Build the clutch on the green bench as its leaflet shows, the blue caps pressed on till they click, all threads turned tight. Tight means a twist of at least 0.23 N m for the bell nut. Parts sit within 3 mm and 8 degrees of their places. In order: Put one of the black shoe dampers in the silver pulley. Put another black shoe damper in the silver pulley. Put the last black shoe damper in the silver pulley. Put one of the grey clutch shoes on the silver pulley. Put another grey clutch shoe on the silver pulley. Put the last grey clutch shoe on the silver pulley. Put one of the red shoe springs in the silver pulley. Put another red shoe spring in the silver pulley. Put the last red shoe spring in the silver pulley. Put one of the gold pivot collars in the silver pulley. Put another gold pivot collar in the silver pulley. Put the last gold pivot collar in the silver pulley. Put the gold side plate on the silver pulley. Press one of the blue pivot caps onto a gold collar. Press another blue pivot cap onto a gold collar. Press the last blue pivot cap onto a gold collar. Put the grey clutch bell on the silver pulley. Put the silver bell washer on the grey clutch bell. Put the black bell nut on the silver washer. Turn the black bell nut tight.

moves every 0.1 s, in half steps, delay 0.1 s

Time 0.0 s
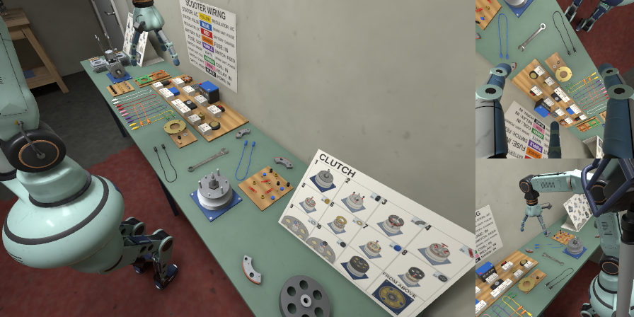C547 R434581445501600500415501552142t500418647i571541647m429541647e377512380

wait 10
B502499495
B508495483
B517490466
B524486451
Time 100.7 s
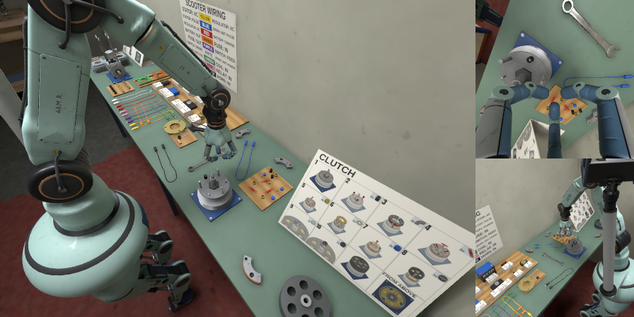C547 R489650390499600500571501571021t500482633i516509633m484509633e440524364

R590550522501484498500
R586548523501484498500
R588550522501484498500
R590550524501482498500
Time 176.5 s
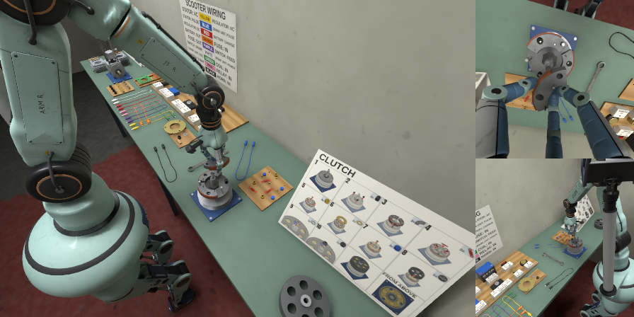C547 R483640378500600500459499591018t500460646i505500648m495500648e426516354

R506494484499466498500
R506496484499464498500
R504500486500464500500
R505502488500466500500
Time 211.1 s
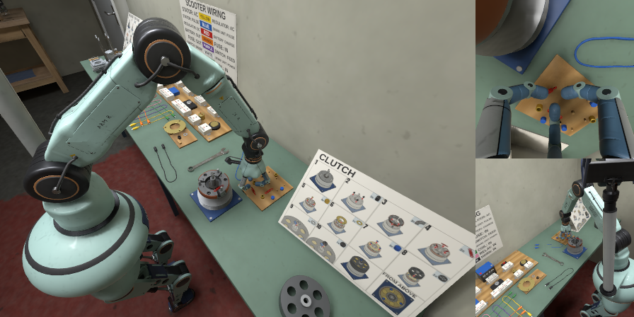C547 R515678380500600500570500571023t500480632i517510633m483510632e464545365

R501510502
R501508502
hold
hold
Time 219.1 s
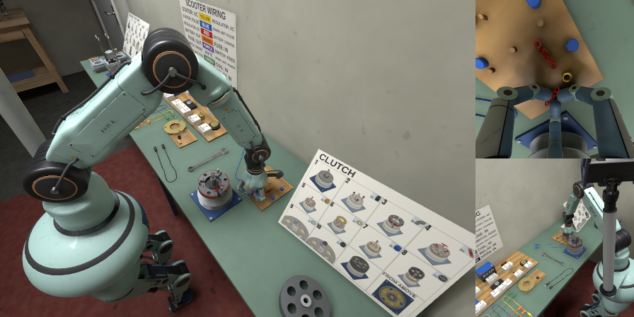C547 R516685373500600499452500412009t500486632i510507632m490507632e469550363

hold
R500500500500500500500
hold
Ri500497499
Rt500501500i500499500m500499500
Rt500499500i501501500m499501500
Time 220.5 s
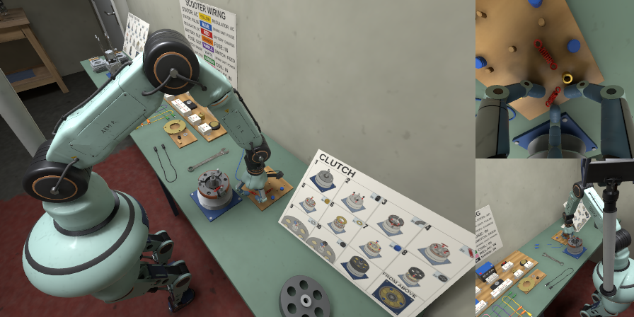C547 R516685373500600500452500412032t500476633i521512632m480512633e469550363

hold
R500498500
R500492500
R500482500500502500500
R501474498500516500500
R502472493501530502500
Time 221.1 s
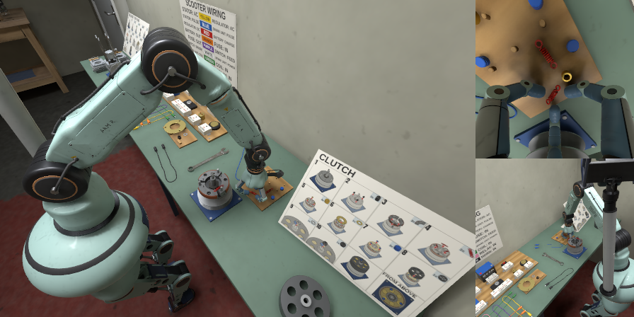C547 R516683373500600500450500413032t500476633i521512632m479512633e467548362

R504476491501536502500
R504484491500536500500
R500498494500526500500
R499506498500514500500
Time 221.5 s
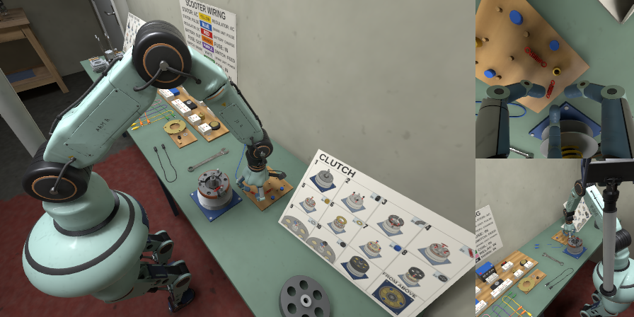C547 R517678371500600500430500429032t500476633i521512632m479512633e466546361

R500506500500506500500
hold
hold
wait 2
R500502500500496500500
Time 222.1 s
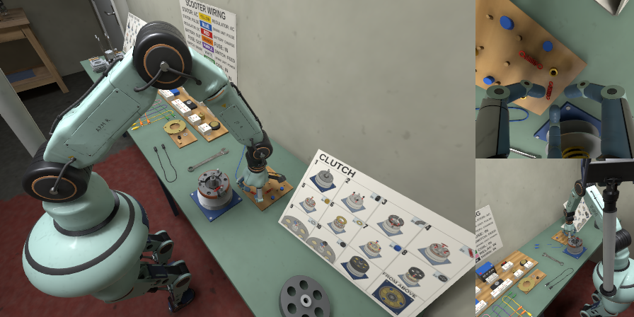C547 R517679371500600500427500432032t500476633i521512632m479512633e466546361

R500502500500494500500
R500504500500490500500
R500506500500484500500
R500506500500484500500
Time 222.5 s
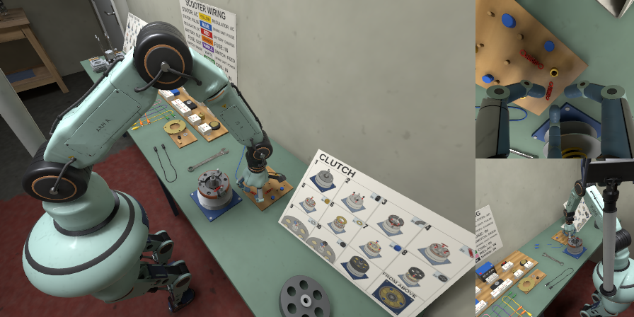C547 R517680371500600500431500427032t500476633i521512632m479512633e467547361

R500508500500488500500
R500516500500494500500
R500522500
R500520500
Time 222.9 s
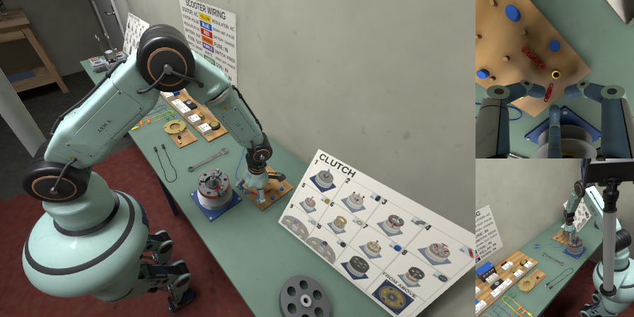C547 R517683371500600500437500422032t500476633i521512632m479512633e468549361

R498518501
hold
hold
hold
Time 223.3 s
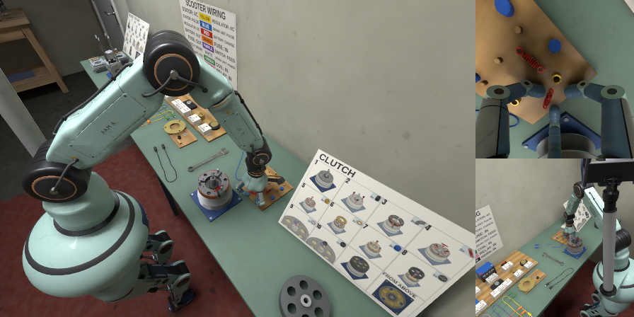C547 R516686371500600500437500422032t500476632i521512632m479512633e469550362

hold
Rt500505500i496498500m504498500
hold
Rt500505500m504497500
Rt500504500i496498500m504497500
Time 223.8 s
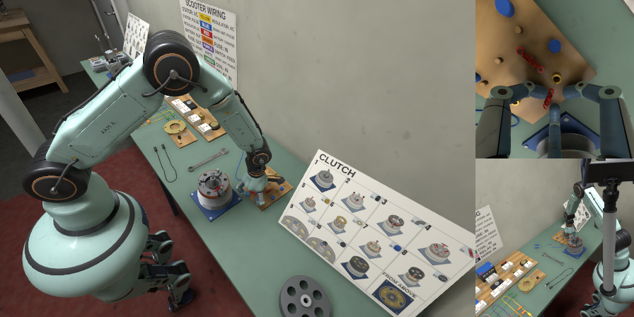C547 R516686371500600500437500422024t500480632i518511632m483510633e469550361

Rt500503500i496498500m504497500
Rt500503500i496498500m505498500
Rt500504500i496497500m505498500
Rt500504500i496497500m505498500
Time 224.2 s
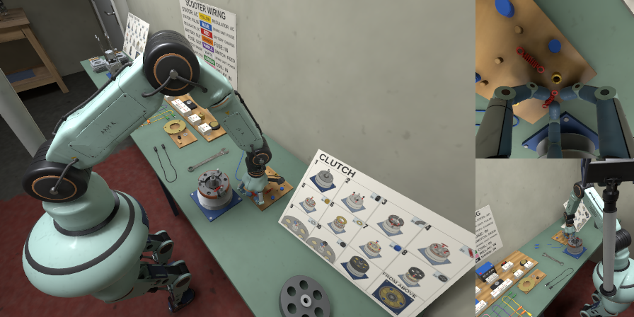C547 R516686371500600500437500422015t500484633i514508632m488507633e469550361

Rt500504500i496497500m505497500
Rt500500499i500499500m501499499
Rt500502498i498498498m502498497
Ri497498497m503498497
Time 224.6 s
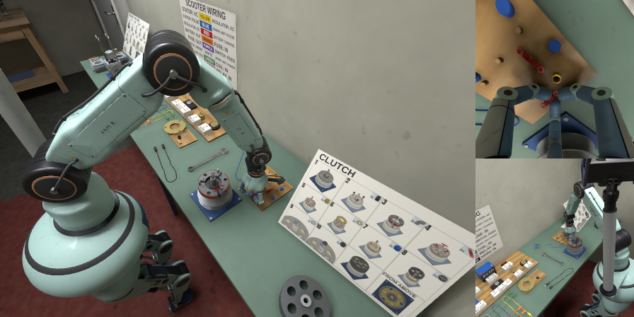C547 R516686371500600500437500422011t500486632i512507633m491506632e469550361

Rt500504498i496497497m503497498
hold
R500498500i498498499
R502490499
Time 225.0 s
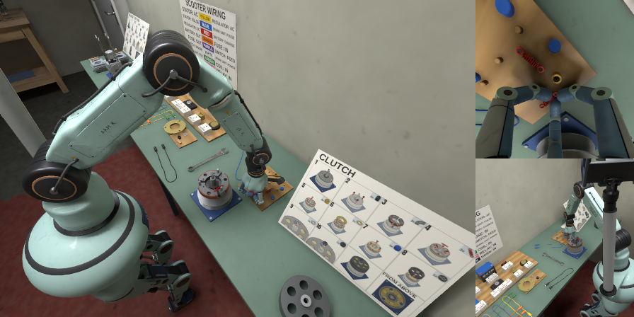C547 R516685371500600500437500422008t500487632i511506632m491506632e469550361

R500474500500498500500t500502499m501498499
R498456501500494500500i499499499
R490440503500490500500m500498499
R483424505500488500500
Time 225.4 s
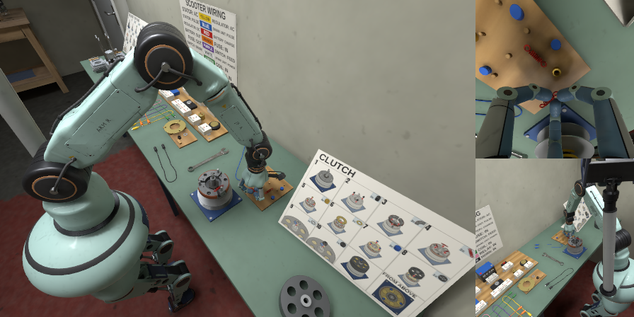C547 R516676371500600500440500420008t500487632i511507632m491506632e465544360

R471416507500486500500i499498499
R457416509500484500500m501497499
R441420511501484502500
R429430513499484502500i498498498m502497498
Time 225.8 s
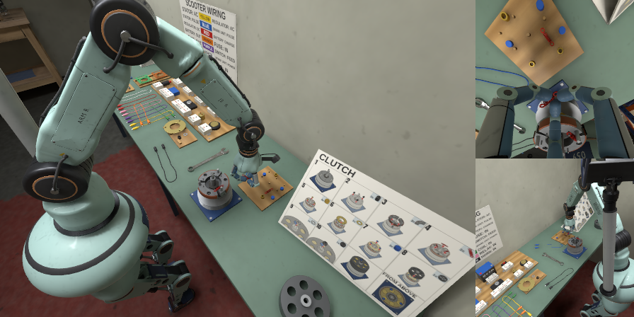C547 R506658373500600500450501413008t500487632i511506632m491506632e450530359

R425444514498484501500
R423458514501486502500
R431476514501486502500
R445498512501486502500
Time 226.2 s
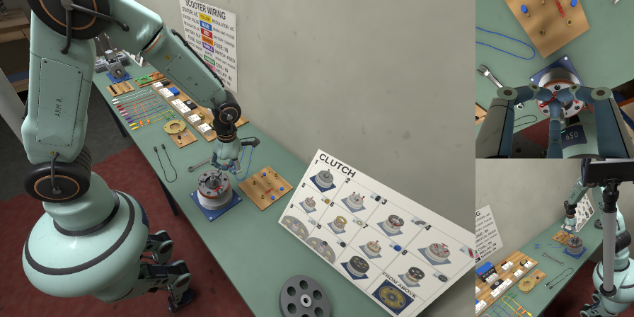C547 R490648376501600500460500408008t500487632i511506632m491506632e435520357

R463520509501488502500i499498499m501497499
R478538504499488502500m500497499
R490540501500492500500
R496530501500496500500
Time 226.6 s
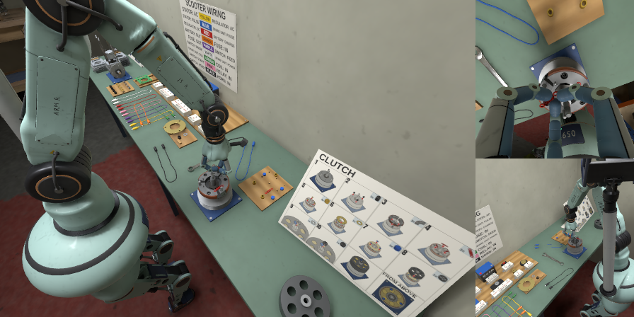C547 R484655377500600500468500405008t500486632i511506632m491506632e437521359

R498518501
hold
hold
hold
hold
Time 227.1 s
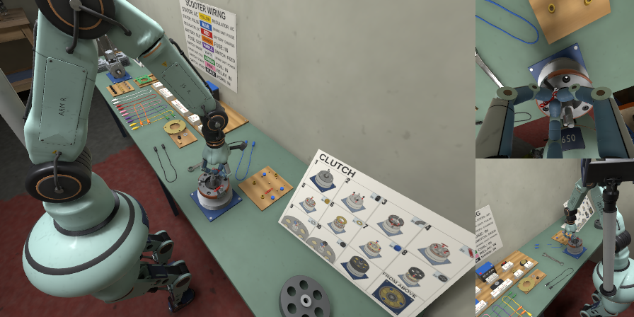C547 R484657377500600500469500405008t500486632i511506632m491506632e438522360

hold
R500502500501498502500
R502504499498496507500
R502504499497496511500
R502504499497496511500
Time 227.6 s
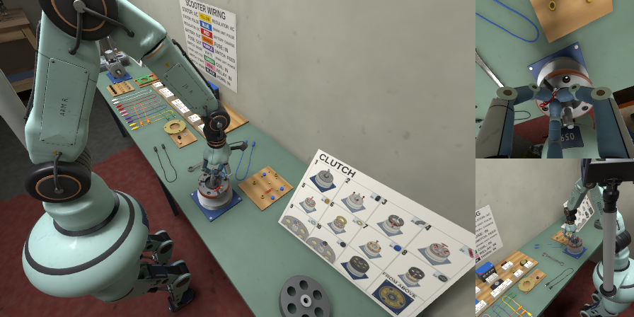C547 R484658377495600499471497404008t500486632i511506632m491506632e440524360

R501504498497494511500
R501506498497494511500
R502506499497496511500
R504506499497496511500
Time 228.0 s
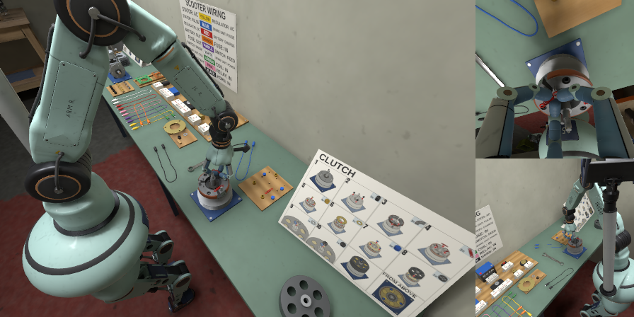C547 R484659377487599496475493403008t500486632i511506632m491506632e444526362

R502506499498496509500
R500506500
R500508500
R500508500
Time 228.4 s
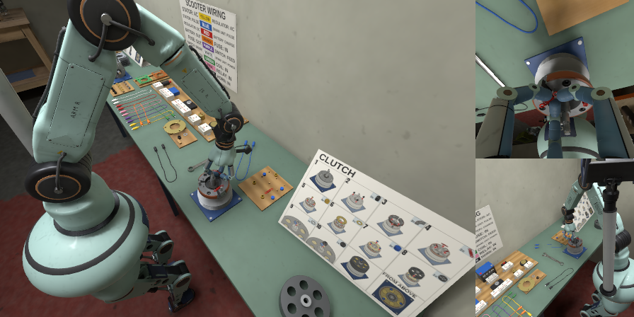C547 R484660377483598495477491403008t500486632i511506632m491505632e447528362

R500506500
Ri500498500
R500502500497500497500
R500502500493500490500
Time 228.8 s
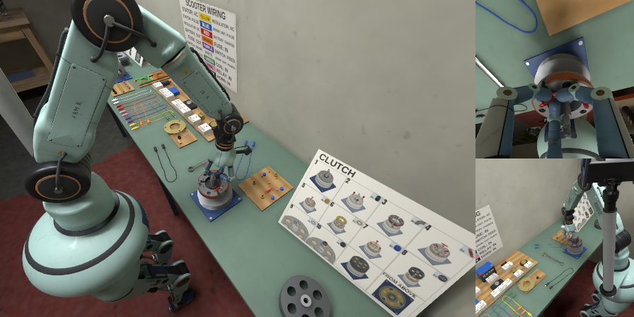C547 R484661377484599494477491403008t500486632i510506632m491505632e447529363

R499502498492500486500
R498502499493500483500
R498502501494500487500
hold
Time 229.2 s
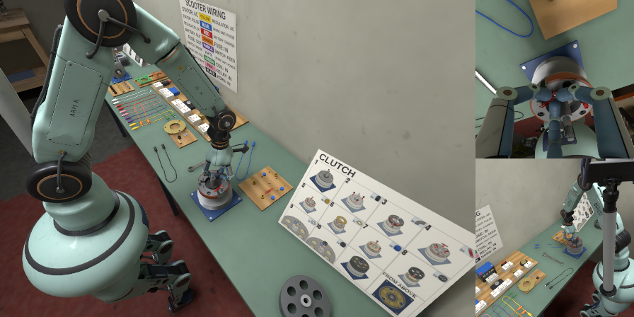C547 R484662377495599489476488404008t500486632i511506632m491505632e444527364

hold
hold
Rt500501499i500499499m500499499
Rt500500499i499500500m501500500
Rt500498500i502501500m498501500
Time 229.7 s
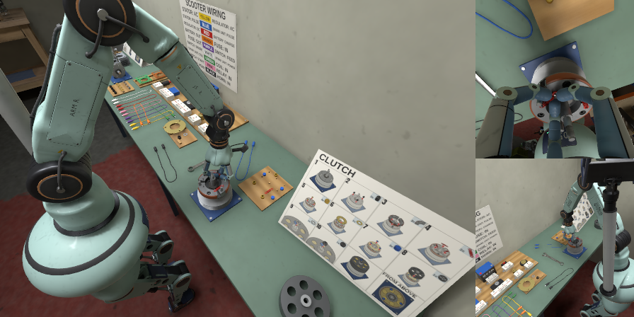C547 R484662377495599489476488404009t500486632i511506632m491505632e444527364

Rt500496500i504502500m496502500
Rt500493501i507504500m492504500
Rt500496500
Rt500498500
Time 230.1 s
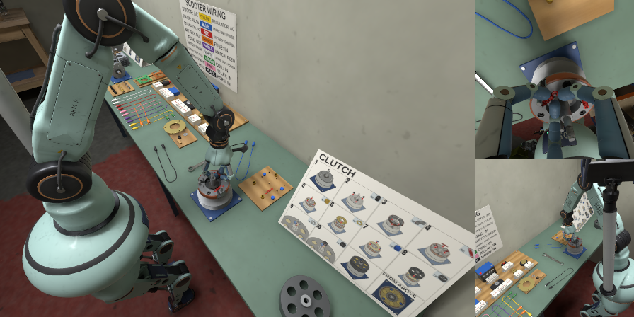C547 R484662377495599489476488404019t500481632i515508632m486508632e444527364

hold
hold
hold
R500496500
R500488500
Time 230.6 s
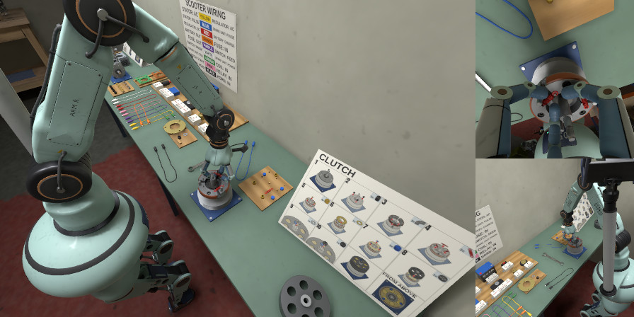C547 R484662377495599489476488404024t500480632i518510632m483510632e443527364

R500476500500498500500
R500462500500492500500
R502456499502478501500
R502460499504460505500
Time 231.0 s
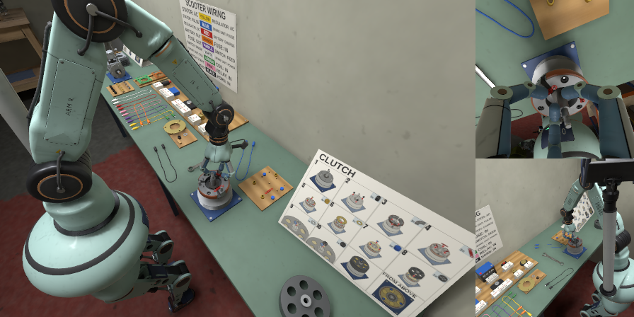C547 R485655377495599489481488403024t500480632i518510632m483510632e438523362

R504460501504442507500
R507460502504430507500
R511464501506422507500
R514472498506422507500
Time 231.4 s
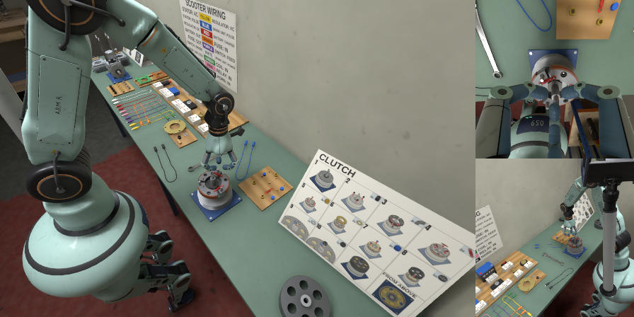C547 R486646377496599490527491404024t500480632i518510632m483510632e434520359

R516478499506422507500
R521486500506420507500
R525494501506420505500
R527502500504420505500
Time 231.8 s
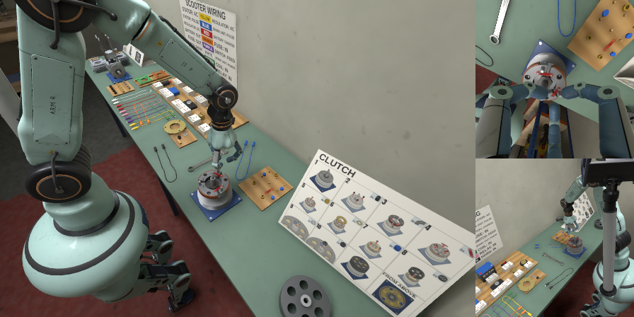C547 R490642377497600492577498437024t500480632i518510632m483510632e434520358

R532508501504420505500
R535518500506420505500
R539526499506420505500
R542532500505420503500
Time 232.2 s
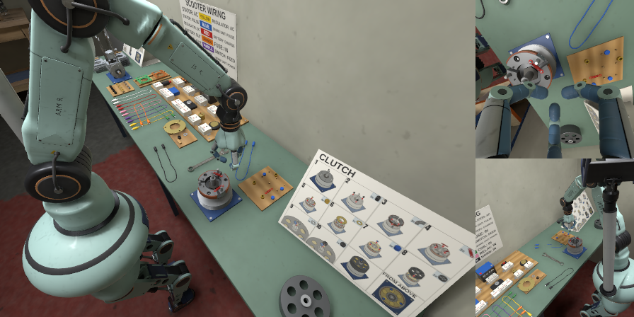C547 R497645377497600494600503492024t500480632i518510632m483510632e440523359

R544538502505420503500
R544540502505420503500
R546542501505418503500
R546542501504420501500
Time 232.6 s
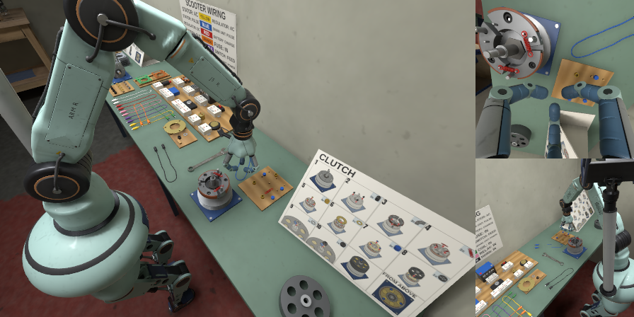C547 R507653377497600495586505551024t500480632i518510632m483510632e451531361

R546540499504422501500
R546540499504420501500
R544542502504418499500
R544542502504420499500
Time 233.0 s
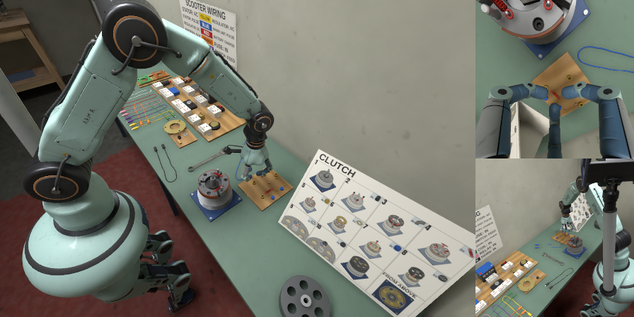C547 R517662377498600497541503591024t500480632i518510632m483510632e460539362

R546540501504422499500
R546540501504420499500
R542538500504426499500
R535534500501434498500
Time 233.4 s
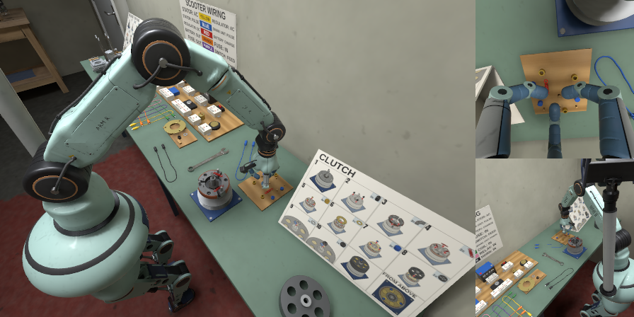C547 R527671377499600499482501598024t500480632i518510632m483510632e468549363

R527528500501446498500
R519524501502458499500
R512520499502468499500
R504516499501482498500
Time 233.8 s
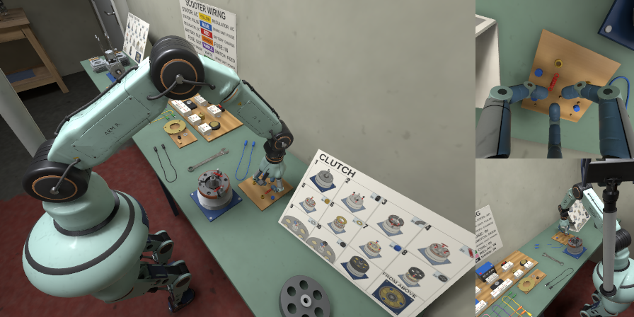C547 R532677377499600500447500585024t500480632i518510632m483510632e472555363

R500510500
R500504500500498500500
hold
R500500500
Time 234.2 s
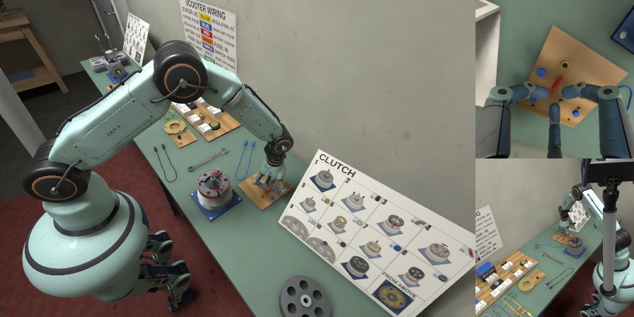C547 R533679377500600500442500581024t500480632i518510632m483510632e472556363

hold
hold
R498508501
R498516501
R498522501
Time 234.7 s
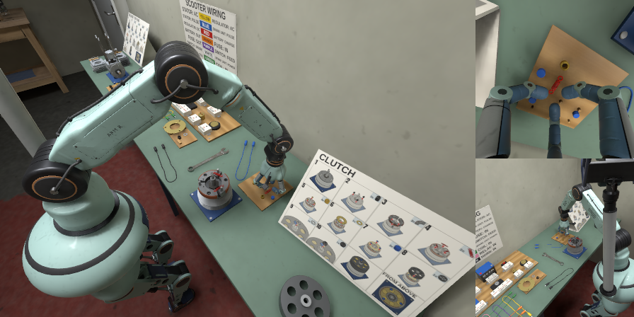C547 R532681377500600500442500581024t500480632i518510632m483510632e473556363

R498522501499502498500
R501520502
R501516502
R500510500
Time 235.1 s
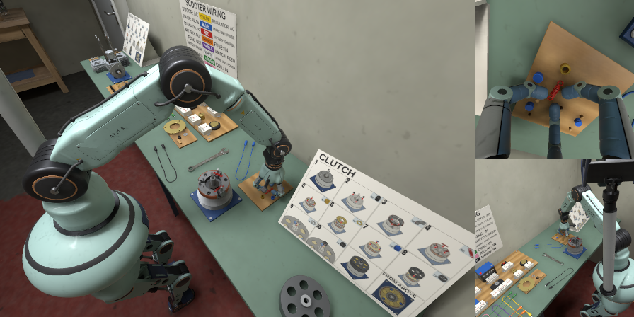C547 R532685378500600500443501582024t500480632i518510632m483510632e474559364

hold
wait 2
Rt500505500i496498500m504498500
hold
Rt500505500m504498500
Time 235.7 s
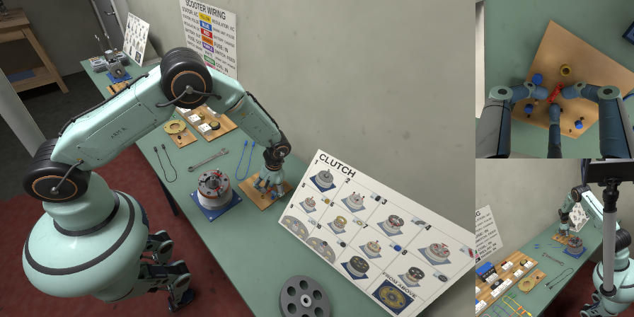C547 R532686377501600500443501582020t500482632i516509632m484509632e474559364

Rt500504500i496498500m504498500
Rt500503500i496498500m504498500
Rt500498500m500499500
Rt500500499i499499499m501499498
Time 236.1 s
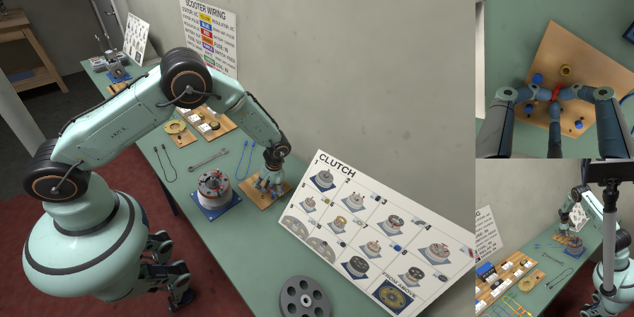C547 R532686377501600500443501582012t500486633i512508633m488508633e474559364

Rt500503498i498498498m503497497
hold
Ri498498498m503498498
R500496500m502498499
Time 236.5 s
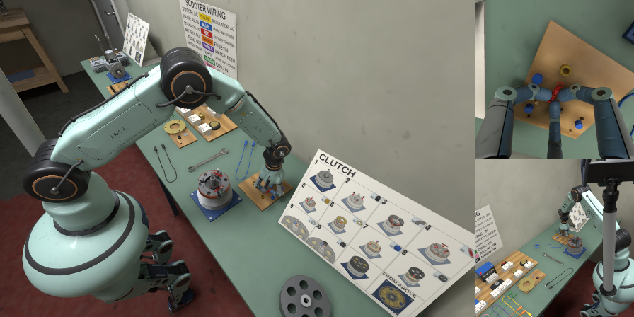C547 R532686377501600500443501582010t500486632i511507631m490506631e474559364

R500490500m502498499
R500486500500508500500
R500486500500520500500
R500486500501534502500
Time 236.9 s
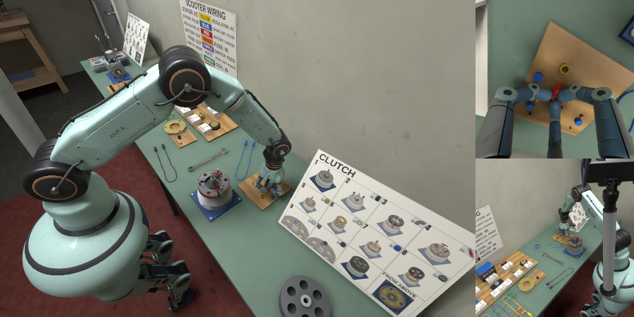C547 R532683377501600500446501584009t500486632i511507631m490506631e473557364

R498482501501548502500
R496482499500558500500
R489486497500568500500
R485490498500572500500
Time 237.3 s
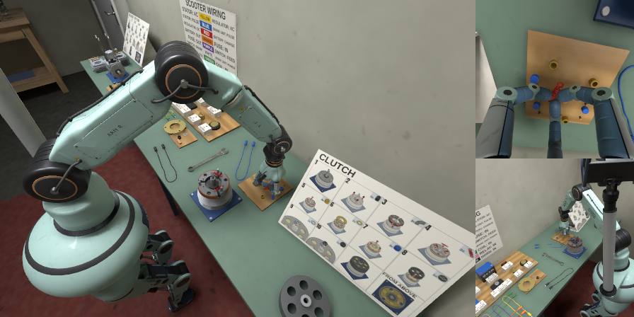C547 R532680377500600500482500598009t500486632i511507631m490506631e472555363

R479496498500576500500
R479504498501578502500
R482510497501576502500
R489516497501568502500
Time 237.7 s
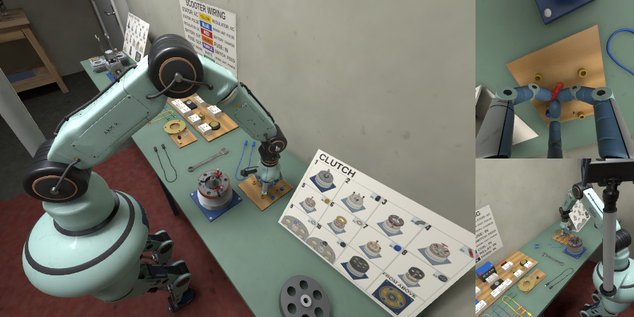C547 R527680377500600500539500592009t500486632i511507631m490506631e470552363

R496518499500560500500
R500518500500552500500
R500516500500542500500
R500512500500530500500
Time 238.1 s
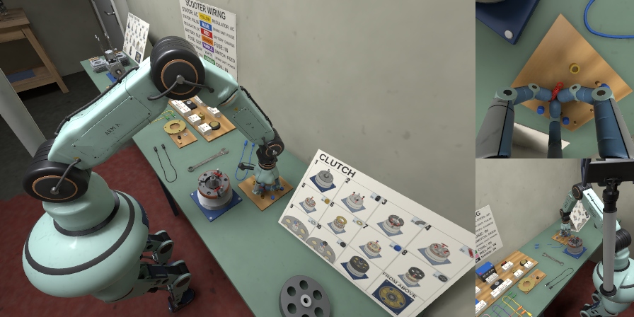C547 R526684377500600500574500567009t500486632i511507631m490506631e472554363

R500510500500516500500
R500508500500506500500
hold
hold
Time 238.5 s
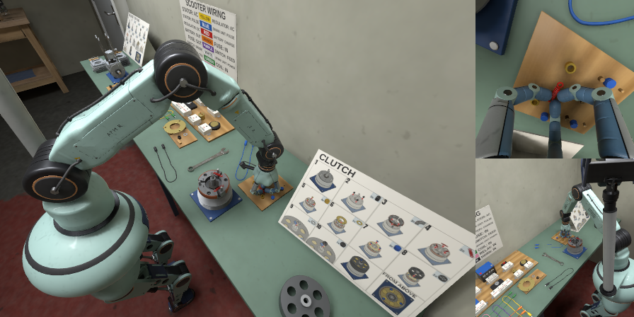C547 R526686377500600500581500558009t500486632i511507631m490506631e472556364

hold
Rt500502499m501499499
Rt500499500i502500500m498501500
Rt500495500i505502501m494503501
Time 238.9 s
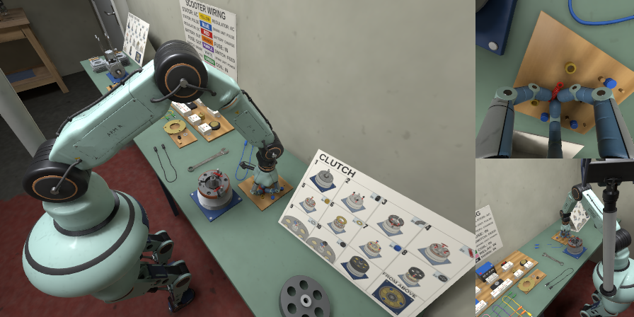C547 R526686377500600500581500558009t500486632i511507631m490506631e472556364

Rt500494500i506503501m493503501
Ri505503501m493503501
Rm497501501
hold
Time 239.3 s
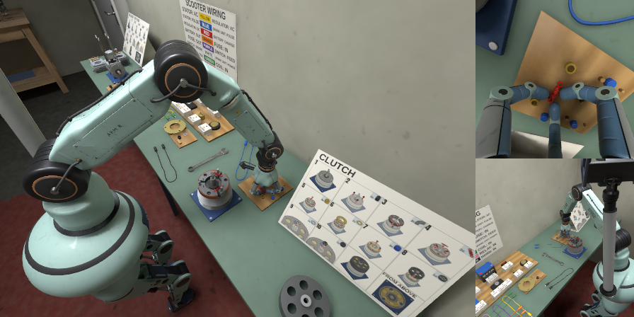C547 R526686377500600500581500558022t500480632i516510632m484510632e472556364

Ri501500500
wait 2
R500496500
R500490500
R497480503500504500500
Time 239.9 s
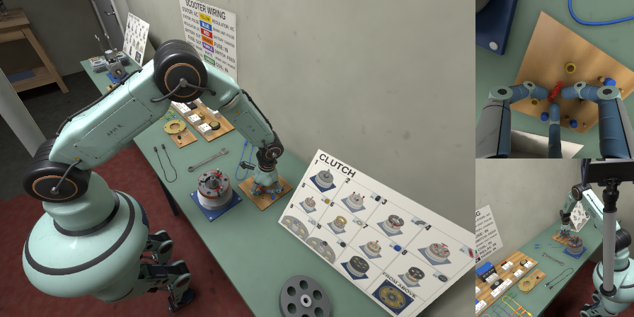C547 R526685377500600500581500558024t500480632i517510632m483510633e472555364

R494470508500510500500
R493468512500514500500
R492476515498514501500
R493490512499512502500
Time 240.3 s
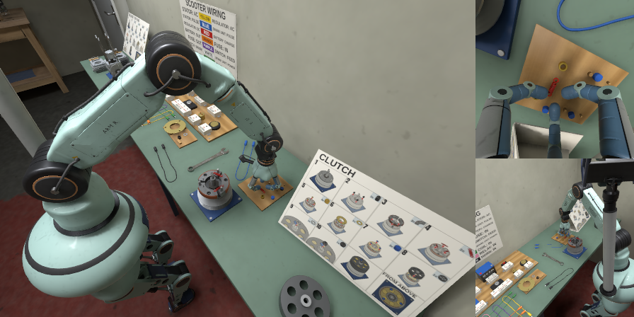C547 R525678379500600500586500551024t500480632i517510632m483510633e469551364

R497504505
R500510500500504500500
R500506500
hold
